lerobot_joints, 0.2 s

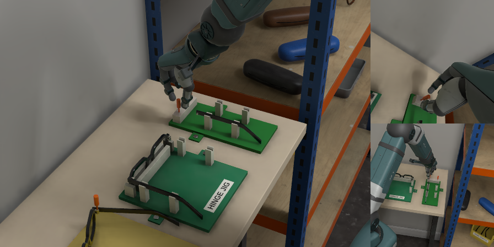R joints 0 39 105 -1 -3, 655 13 60, 0 -3 -100, 100 4 0, 10, tips 15 29 125, 16 64 126, 7 44 74. Torso joints 612. Camera -121 633 775, 61 -50 -62, -65 -76 -3
{"j1.pos": 0.0, "j2.pos": 39.4, "j3.pos": 104.7, "j4.pos": -0.9, "j5.pos": -3.1, "grip.pos": 10, "thumb_x.pos": 15.4, "thumb_y.pos": 29.1, "thumb_z.pos": 124.7, "index_x.pos": 15.5, "index_y.pos": 64.2, "index_z.pos": 125.8, "middle_x.pos": 6.7, "middle_y.pos": 43.8, "middle_z.pos": 74.3, "t1.pos": 612.2}

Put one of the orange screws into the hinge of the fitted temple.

{"j1.pos": 0.0, "j2.pos": 39.9, "j3.pos": 104.6, "j4.pos": -1.4, "j5.pos": -3.1, "grip.pos": 10, "thumb_x.pos": 15.9, "thumb_y.pos": 29.8, "thumb_z.pos": 124.8, "index_x.pos": 15.5, "index_y.pos": 64.5, "index_z.pos": 125.8, "middle_x.pos": 6.6, "middle_y.pos": 43.8, "middle_z.pos": 74.2, "t1.pos": 612.3}
